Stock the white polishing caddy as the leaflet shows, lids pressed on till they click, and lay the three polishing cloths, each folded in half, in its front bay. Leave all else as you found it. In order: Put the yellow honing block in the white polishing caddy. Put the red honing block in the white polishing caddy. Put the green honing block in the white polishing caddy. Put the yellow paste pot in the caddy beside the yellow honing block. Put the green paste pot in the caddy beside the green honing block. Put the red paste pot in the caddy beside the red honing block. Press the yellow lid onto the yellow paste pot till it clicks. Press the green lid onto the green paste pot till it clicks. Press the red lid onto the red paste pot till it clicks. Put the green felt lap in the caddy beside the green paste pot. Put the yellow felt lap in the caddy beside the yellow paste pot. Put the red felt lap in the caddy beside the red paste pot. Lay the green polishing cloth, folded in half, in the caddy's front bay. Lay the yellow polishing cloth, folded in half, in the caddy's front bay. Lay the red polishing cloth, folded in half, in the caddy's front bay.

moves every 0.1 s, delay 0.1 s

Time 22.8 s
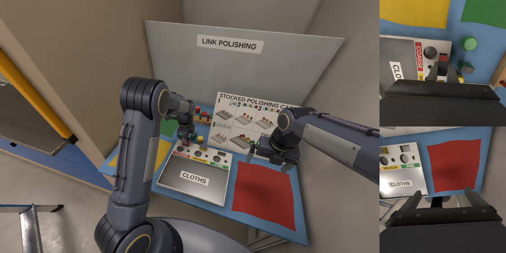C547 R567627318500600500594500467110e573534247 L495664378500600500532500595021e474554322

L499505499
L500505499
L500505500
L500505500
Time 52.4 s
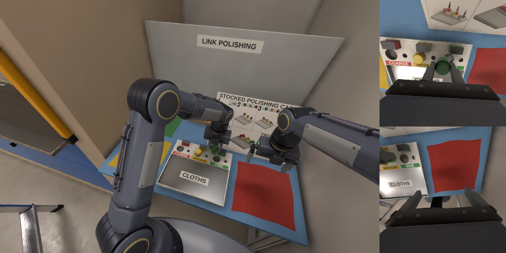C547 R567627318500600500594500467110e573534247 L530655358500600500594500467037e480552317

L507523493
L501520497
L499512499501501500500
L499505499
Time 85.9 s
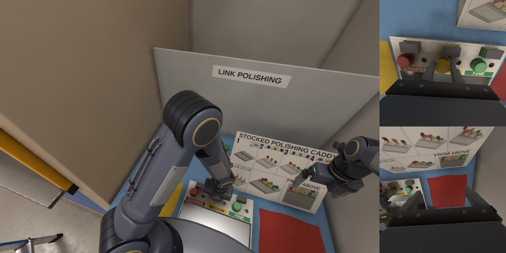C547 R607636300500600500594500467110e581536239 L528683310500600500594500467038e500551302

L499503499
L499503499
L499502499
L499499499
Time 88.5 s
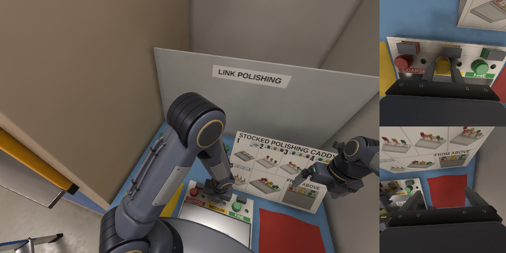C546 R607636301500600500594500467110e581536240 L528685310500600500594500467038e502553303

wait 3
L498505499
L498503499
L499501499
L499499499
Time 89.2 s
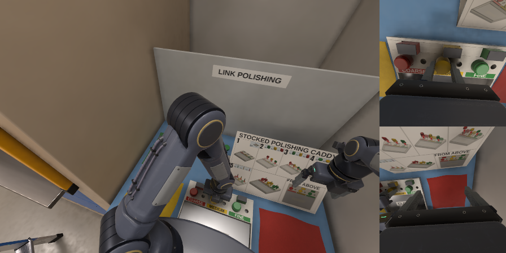C547 R607636301500600500594500467110e581536239 L528685310500600500594500467038e502553303

L499496499
L498495499
L498496499
hold
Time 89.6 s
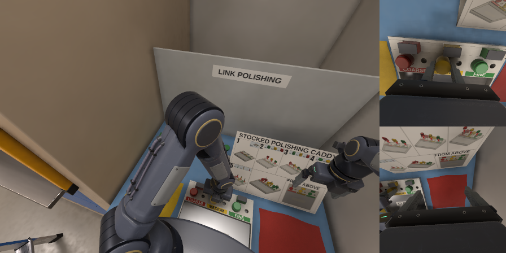C547 R607636300500600501594500467110e581536239 L528684310500600500594500467038e501552303

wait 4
L499500500
hold
hold
hold
L499500499
L500501499
L500502499
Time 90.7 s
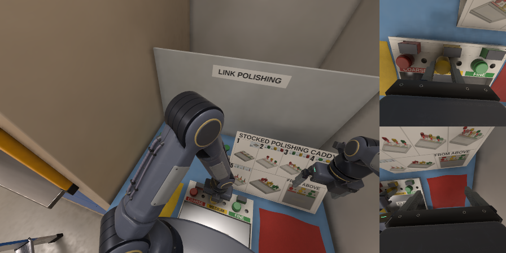C547 R607636300500600500594500467110e581536239 L528684310500600500594500467038e501552303

L499502499
L499502499
L499502499
hold
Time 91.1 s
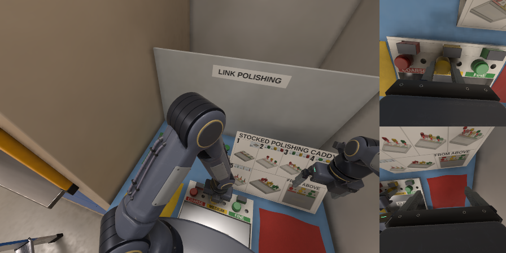C547 R607636300500600500594500467110e581536239 L528685310500600500594500467038e502553303

L499499499
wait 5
L499500500500500500514
hold
hold
hold
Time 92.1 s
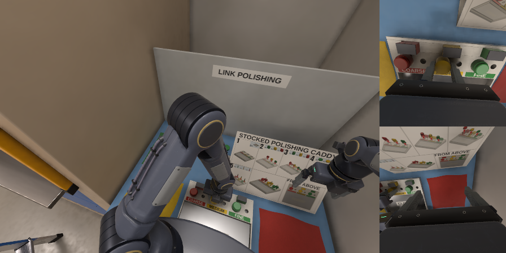C547 R607636300500600501594500467110e581536239 L528685310500600500594500467038e502553303

hold
hold
L498498499
L498494499
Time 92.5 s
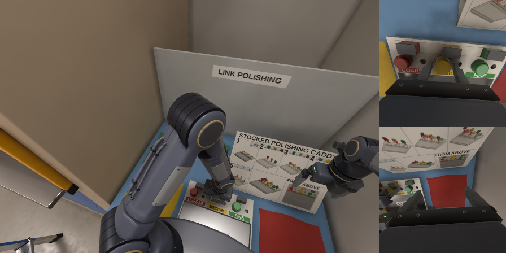C547 R607636300500600500594500467110e581536239 L528685310500600500594500467052e502553303

L499488500
L500479500
L499472502500501500500
L497472509501505500500
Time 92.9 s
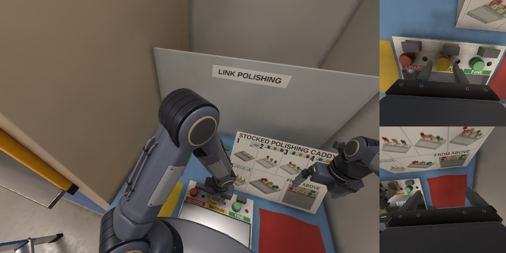C547 R607636300500600500594500467110e581536239 L528679310500600500594500467052e499550302

L495478518501509500500
L494485527500513499500
L493489533500516499500
L492491535501517499500
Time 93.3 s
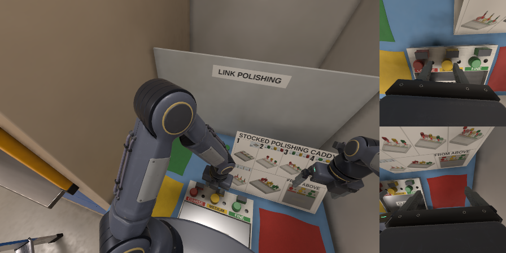C547 R607636300500600500594501467110e581536239 L527671319501600501589500453052e488546304

L492491535502518499500
L492492536501518499500
L492492536501517499500
L492492536501517499500
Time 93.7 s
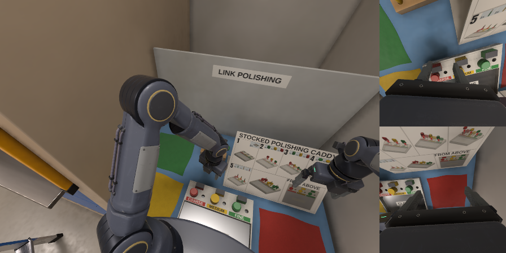C547 R607636300500600501594500467110e581536239 L524667334502600501574499432052e479547312

L493491535501518499500
L493491535501518499500
L493492535502518499500
L495493532501517499500
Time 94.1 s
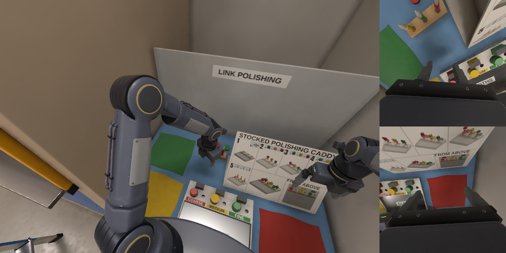C547 R607636300500600501594500467110e581536239 L521664349504600502554499416052e471550318

L497493531501517499500
L500494529501517499500
L502495529501518499500
L506496530501518498500
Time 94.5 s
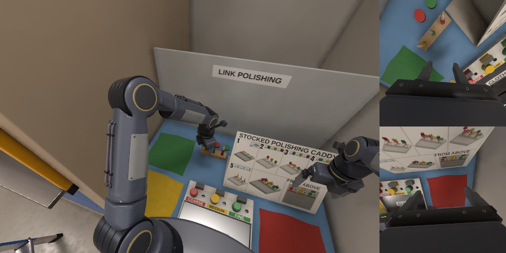C547 R607636300500600501594500467110e581536239 L521662360506600502534500406052e467554324

L510496532501518498500
L513497532500518498500
L516498530500517498500
L518499528500517497500
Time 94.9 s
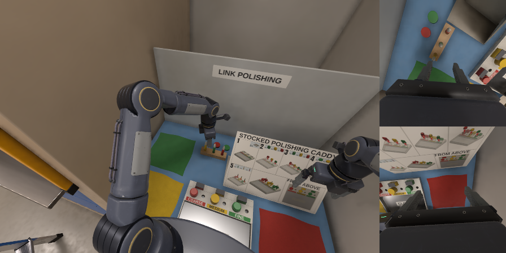C547 R607636300500600501594500467110e581536239 L525660375509600500506499400052e467562331

L519499525501518497500
L519500522501517498500
L520500519501517498500
L523501515500517498500
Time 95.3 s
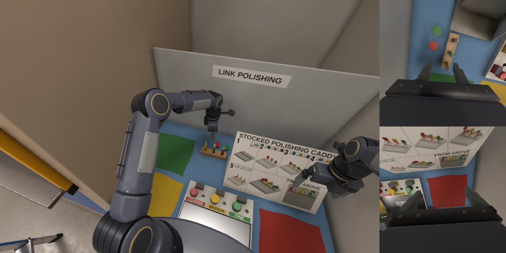C547 R607636300500600501594500467110e581536238 L534660386512599497481499402052e471572338

L526503512500515498500
L534506506500513498500
L538510501500512499500
L537517496500510499500
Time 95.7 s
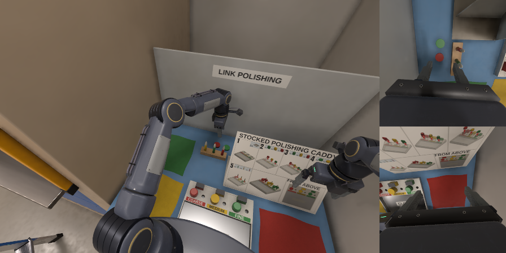C547 R607636300500600500594500467110e581536238 L544662390513599494462500407052e481583341

L531525494500508499500
L519535496500505499500
L507540498
L500538500
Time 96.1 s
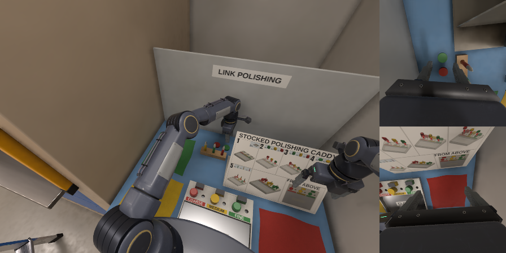C547 R607636300500600501594500467110e581536238 L557672388513599492451499413052e493596341

L498533499
L498523499
L499514499
hold
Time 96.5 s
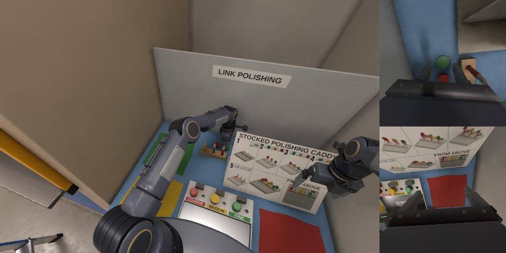C547 R607636300500600500594500467110e581536238 L557686388513599492451499413052e495604342

L499501499
hold
hold
L499500500
L499502499
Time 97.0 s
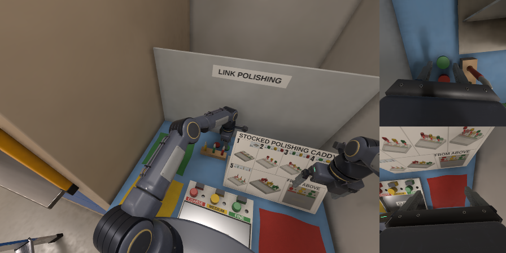C547 R607636300500600500594500467110e581536238 L557688388513599492451500413052e495605342

L499505499
L499507499
L499510499501500500500
L499510499
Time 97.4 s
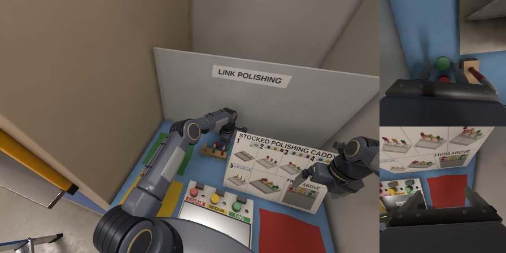C547 R607636300500600500594500467110e581536238 L557690388513599492451499413052e495606342

L498510499
L499509500
L499506500
L499503499
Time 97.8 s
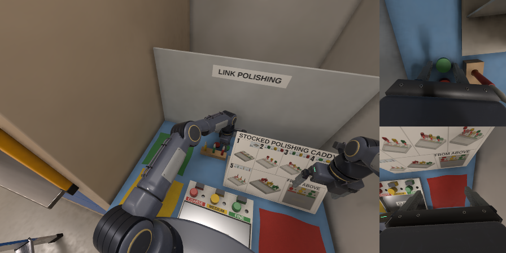C547 R607636300500600500594500467110e581536238 L557695388513599493451500413052e496609342

hold
hold
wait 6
L499499499500500499460
L499499499500500499460
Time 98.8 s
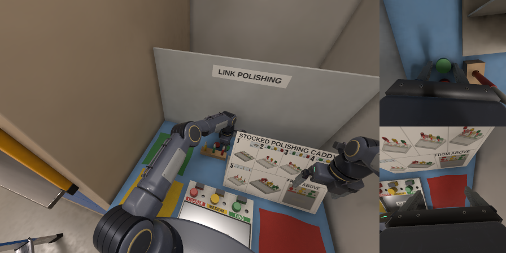C547 R607636300500600500594500467110e581536238 L557695388513599493451500413052e496609342

L498499499500500500460
L499499499500500500460
L499499499500500500490
L499499499500500500490
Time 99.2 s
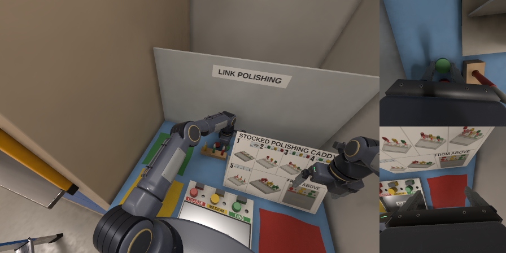C547 R607636300500600500594500467110e581536238 L557695388514599493451500413038e496609342

L499499499500500500490
hold
L499499499
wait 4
L499494499
L499488499
L499478499
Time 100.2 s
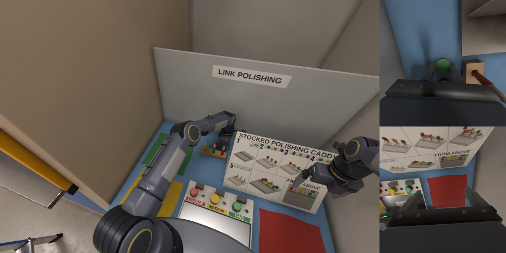C547 R607636300500600500594500467110e581536238 L557695388514599493451500413038e495609342

L499470499
L499461499
L499457498
L498454499
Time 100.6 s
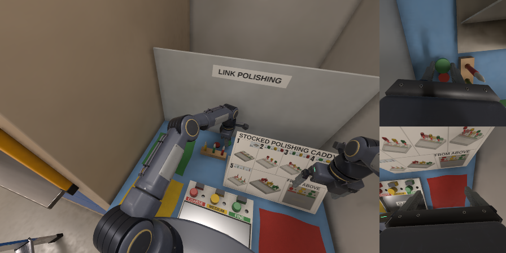C547 R607636300500600500594500467110e581536238 L557681388514599493451500413038e494601342

L494456500500499500500
L482464502500496500500
L469474503500492500500e470475503
L459482501500489500500
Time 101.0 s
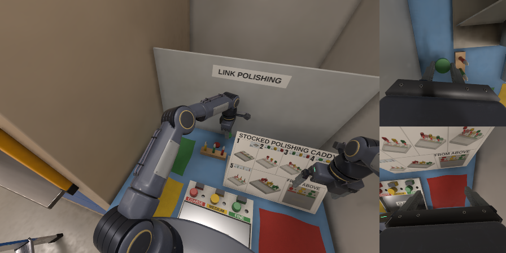C547 R607636300500600500594501467110e581536238 L554666389514599493453501412038e490590340

L458488496499488500500
L461492486499487500500
L467496477500485500500
L473498468500485500500
